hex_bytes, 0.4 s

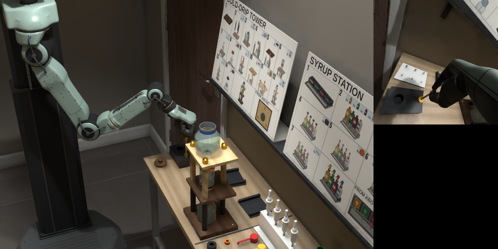R -16 1356 2044, 0 100 0, 100 0 -4, 0, tips 20 41 148, 22 69 150, 8 52 78, -13 49 70. Base. Camera 1520, -1 54 84, 100 1 0

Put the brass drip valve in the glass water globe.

79583F5E1800800800FFF80080080080080080080181D7E88008037ED800800800
